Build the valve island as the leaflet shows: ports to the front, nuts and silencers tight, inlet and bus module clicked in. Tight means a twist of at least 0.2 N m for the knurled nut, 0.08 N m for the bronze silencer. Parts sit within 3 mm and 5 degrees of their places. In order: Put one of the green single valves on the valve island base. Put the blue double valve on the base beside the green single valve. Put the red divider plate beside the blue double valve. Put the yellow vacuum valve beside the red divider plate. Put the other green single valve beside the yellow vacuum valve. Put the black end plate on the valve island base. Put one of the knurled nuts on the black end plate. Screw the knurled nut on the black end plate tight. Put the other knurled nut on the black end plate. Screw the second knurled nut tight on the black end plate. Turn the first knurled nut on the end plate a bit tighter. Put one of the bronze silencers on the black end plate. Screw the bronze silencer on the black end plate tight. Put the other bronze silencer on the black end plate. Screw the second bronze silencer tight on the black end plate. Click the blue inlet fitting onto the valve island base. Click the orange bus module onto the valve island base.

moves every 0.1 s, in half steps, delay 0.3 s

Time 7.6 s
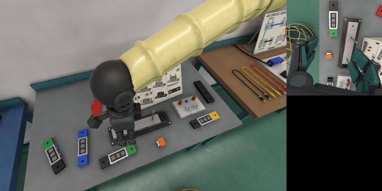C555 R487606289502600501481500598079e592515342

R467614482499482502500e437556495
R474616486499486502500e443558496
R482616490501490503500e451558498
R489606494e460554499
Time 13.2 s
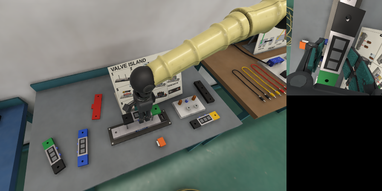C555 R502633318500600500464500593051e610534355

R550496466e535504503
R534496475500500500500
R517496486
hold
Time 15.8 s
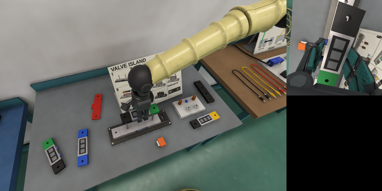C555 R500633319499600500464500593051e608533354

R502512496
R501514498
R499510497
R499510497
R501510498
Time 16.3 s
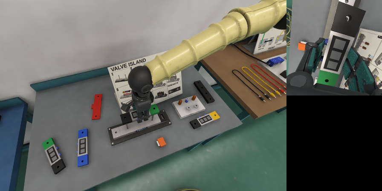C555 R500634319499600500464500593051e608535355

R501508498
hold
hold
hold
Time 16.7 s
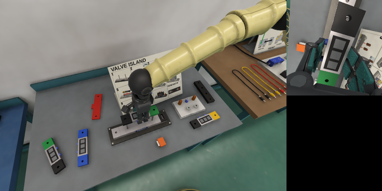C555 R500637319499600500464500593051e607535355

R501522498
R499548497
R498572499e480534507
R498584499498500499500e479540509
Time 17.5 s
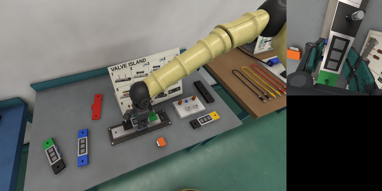C555 R500654319500600499464500593051e602542356

R498510499
hold
hold
R498504499499500502522
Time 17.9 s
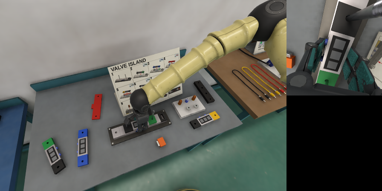C555 R500663319500600500464500593051e598546356

hold
hold
hold
hold
R501498498
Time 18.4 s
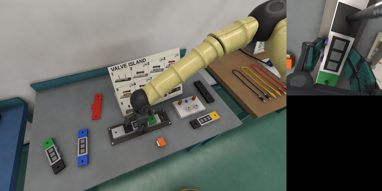C555 R500663319499600500464500593069e598546356

hold
hold
R500480500
R500454500500500500506e516484500
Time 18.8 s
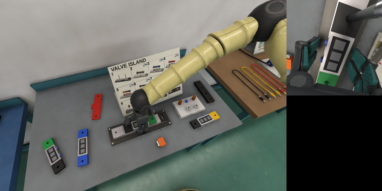C555 R500663319499600499464500593073e599546356

R498422499500502500500e524472497
R489410499501508498500e517464493
R454438489501530498500e467468485
R416482475498554499500e416478475
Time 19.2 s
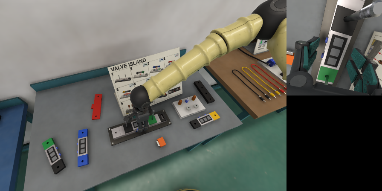C555 R500657319499600499464500593077e601544356

R392512464498566499500e384490467
R390520459501570498500e379494459
R393520454500572500500e382498454
R392520451499572502500e386504450
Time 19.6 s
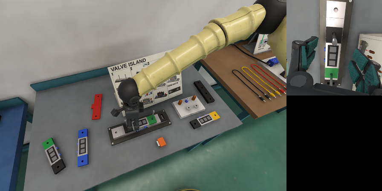C555 R487647316499600499492501600079e594538353

R391522453499570502500e390510447
R391524453500570500500e393514442
R391522453500570500500e396516437
R391520453501568503500e400518432
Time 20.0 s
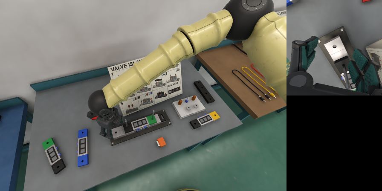C555 R464651306500600500545500590079e568538343

R396520453501566503500e407522432
R405520457501562503500e417526435
R429516468499548502500
R454510480499530502500
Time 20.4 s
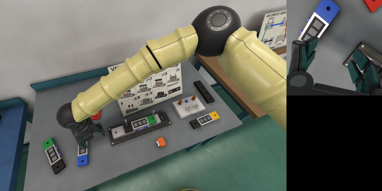C555 R440656296501600500583499556079e545541330

R477504492501516503500
hold
hold
hold
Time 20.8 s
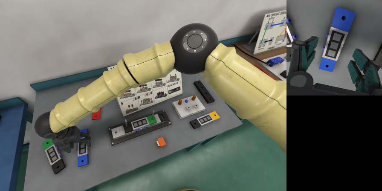C555 R427659290501600500596499527079e531546318

hold
hold
hold
R502500501
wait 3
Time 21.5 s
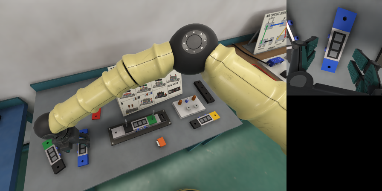C555 R426659290500600500596500526079e530546317

R500514500
R500530500
R499542502e491528500
R499544502e495528502
R500540500e495528502
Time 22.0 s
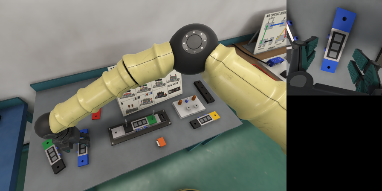C555 R426660290500600500597500526079e530546317

R501530498e492520498
R501516498
hold
hold
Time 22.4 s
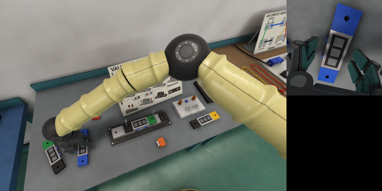C555 R426669291500600500596500526079e529552317

R500498500500500500460
R500500500500500500460
R498500499500500500460
R500500500500500500460
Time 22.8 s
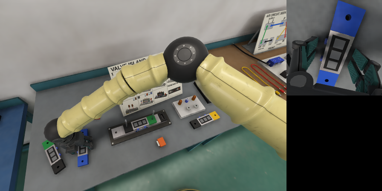C555 R427672291500600500596500526079e528553317

R498502499500500500490
R500500500500500500490
R500500500500500500490
hold
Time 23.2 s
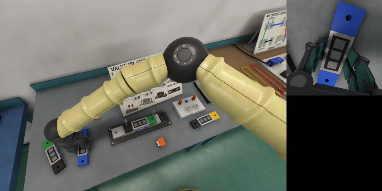C555 R426671291500600500596500526051e528554317

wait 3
R504480500500498500500
R511456501500494500500
R525426509500484500500e533454523
R544406515500472500500e554444538
R561402522500462500500e570438547
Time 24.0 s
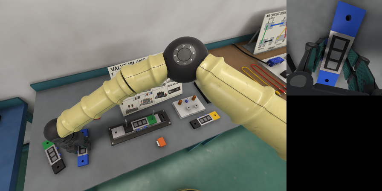C555 R427671291500600500596500527051e528552317

R571406525500456500500e578442549
R580414529501450498500e586450551
R587422533499444497500
R594436537499438497500
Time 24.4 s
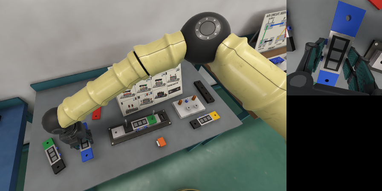C555 R435653294499600500589500545051e539540324

R601450541501434498500e604482556
R605464541501432498500e610494557
R609476543501430498500e612502554
R610486544501428498500e614510550
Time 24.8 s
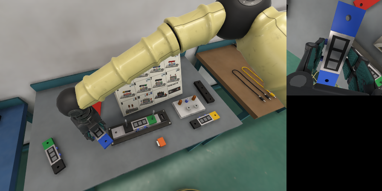C555 R454636301500600500564500577051e560531336

R610496544501428498500e616518547
R606502544501430498500e611524539
R599504540501436498500
R575508529501452498500
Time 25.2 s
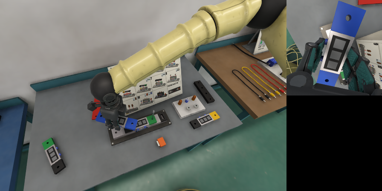C555 R477631310499600500516500599051e584531348

R545508518501468498500
R519506508501484498500
hold
R501498498
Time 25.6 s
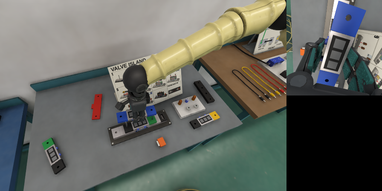C555 R497632319499600500471500596051e606535355

hold
hold
hold
hold
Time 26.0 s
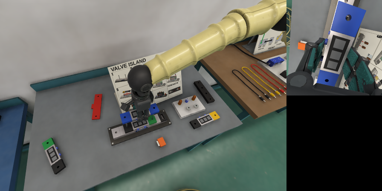C555 R500633320500600500464500593051e609536355

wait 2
R499504497
R498510495498500499500
R500512496
R501510498
R500510500e501508503
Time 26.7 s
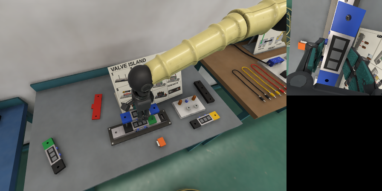C555 R500633320500600500464500593051e608536355

R498508499e498512504
R499504497e499506502
R501500498
hold
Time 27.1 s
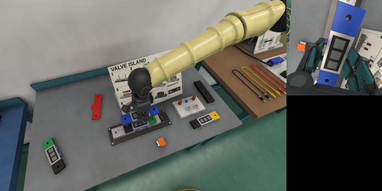C555 R500636319500600499464501593051e608538356

hold
R498518499
R498540499
R498560499
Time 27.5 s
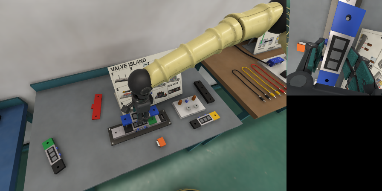C555 R500637319500600499464501593051e608538356

R498570499e481530506
R499566497e483534507
R499554497
R498536499
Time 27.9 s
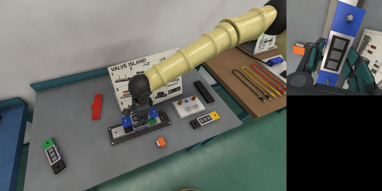C555 R500645319500600499464501593051e605541356

R498522499
R498508499
hold
hold
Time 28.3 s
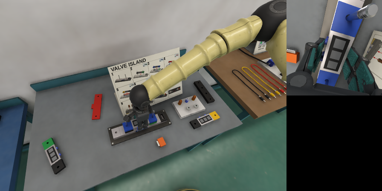C555 R500658319500600499464501593051e601546357

R499502497500500500522
hold
hold
hold
hold
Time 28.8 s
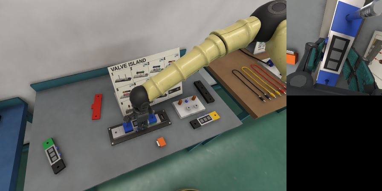C555 R500659319500600499464501593051e601547357

hold
hold
hold
R495478497500504500500
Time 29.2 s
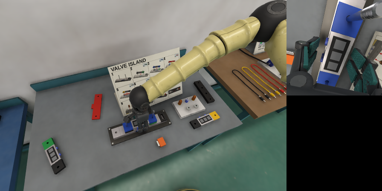C555 R500659319500600499464501593073e601547357

R481458492500510500513
R449452481500530500500e462478486
R416460470500552500500e422482476
R391480475500568500500e397486467
R382498491500578500500e393492462
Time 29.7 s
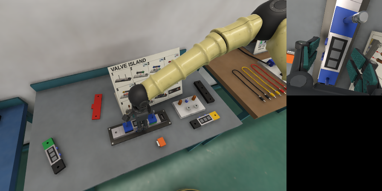C555 R498655319500600499468501595073e600544356

R387510520500582500500e403506465
R390514547499582502500e415514468
R396518566499580502500e425522471
R402520576502578501500e429528471
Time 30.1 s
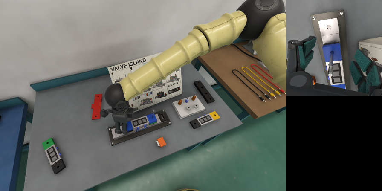C555 R476650314500600500515500599086e580541350

R408520582502578501500e430532469
R411520584501574503500e431536467
R415520586501570503500e432544466
R424520582502564501500e433550464
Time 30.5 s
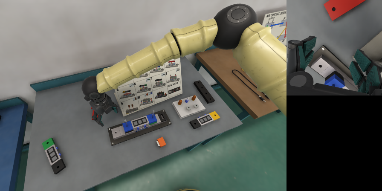C555 R453654327501600499569500572086e562546343

R444516565502550501500e448542470
R463510544504532502500e468528478
R484504521504516502500
R496500507
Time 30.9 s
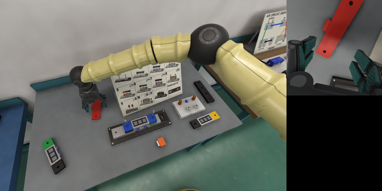C555 R435658345501600499596499527086e547556335

R501498503
hold
hold
hold
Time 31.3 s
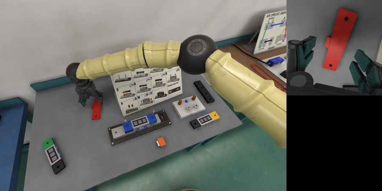C555 R430659350500600500599500512086e542560332

hold
R502498501
hold
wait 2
R500516500
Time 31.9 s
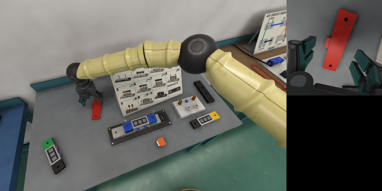C555 R430659351500600500599500512086e542560332

R500532500
R500544500
R502546501
R503542499
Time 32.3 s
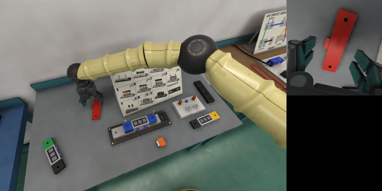C555 R430661351500600500599500512086e542560332

R500530500
R500516500
hold
R501498498
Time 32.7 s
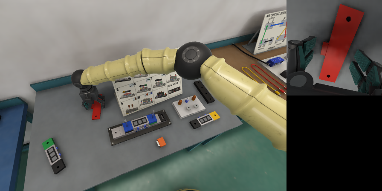C555 R431671351500600500599500512086e540565331

R501498498500502500460
R500498500500502500460
R498498499500500500460
R499500497500500500460
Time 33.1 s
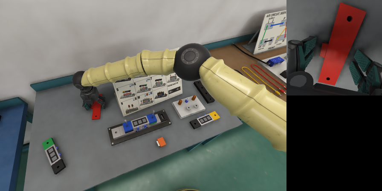C555 R431672351500600500599500512086e540567331

R499504497500500500490
R500502500500500500490
R500502500500500500490
hold
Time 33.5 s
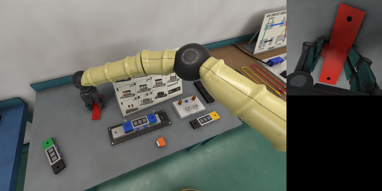C555 R431672351500600500599500511058e540566331

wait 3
R505480496500496500500e511490508
R510456490500490500500e524472515
R526426478500478500500e538444523
R543410462500464500500e556426530
R558404452500452500500e566420533
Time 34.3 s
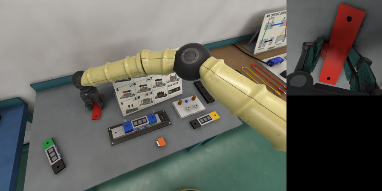C555 R431671351500600500599500512058e540566331

R565408447498446499500e571426532
R570412442499442497500e575434529
R574418442499438497500e576444528
R582424442499434497500e579452527
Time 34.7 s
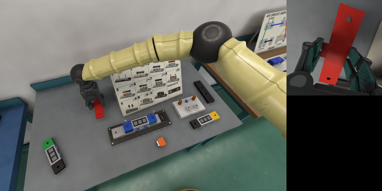C555 R439653344499600501593500537058e552551338

R590430444499430497500e585460528
R597442450499426497500e591470529
R607454458499422497500e597482530
R613474468499420497500e603496533
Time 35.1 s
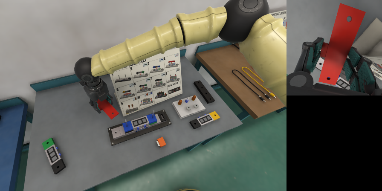C555 R455636332499600501567500574058e569538344

R618490475499418497500e605508532
R615512481499422497500e600518529
R604528484501432498500e587526524
R567536489501454498500e552526517
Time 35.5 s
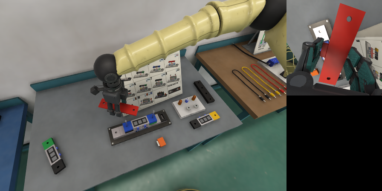C555 R478626322499600501516500599058e591533351

R532536495499476497500
R510524499
hold
R501498498
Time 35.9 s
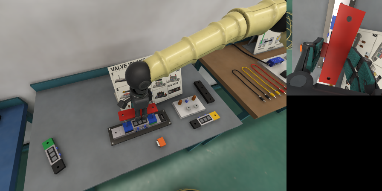C555 R499630319499600500468499595058e609538356

hold
hold
hold
R499500497
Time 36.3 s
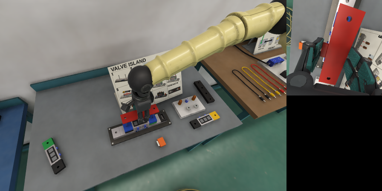C555 R500633319500600500464500593058e609539356

hold
hold
R498498499
hold
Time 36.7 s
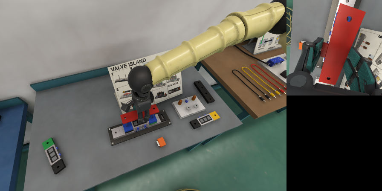C555 R500633319500600500464500593058e609539356

hold
R499504497
R500510496
R500512496
R501510498
